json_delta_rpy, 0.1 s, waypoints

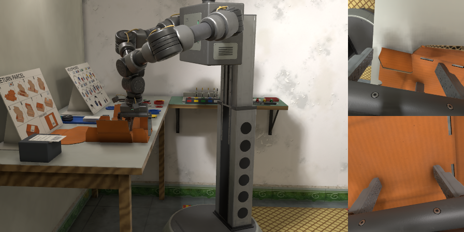R 462 30 16, 16 -6 -99, -37 -93 0, 91. L 463 177 50, -5 -9 -99, 93 -37 -1, 109. Base. Camera 816 1666 459, -32 -92 -22, -94 33 0

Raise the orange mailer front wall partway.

{"right": {"position": {"x": -0.7, "y": -1.4, "z": -15.9}, "rotation": {"roll": -0.9, "pitch": 0.7, "yaw": 0.0}}, "left": {"position": {"x": 26.0, "y": -9.6, "z": 8.6}, "rotation": {"roll": -0.3, "pitch": 0.0, "yaw": -0.9}}, "base": {"forward": -0.2, "left": 0.0, "turn_left": -0.1}}
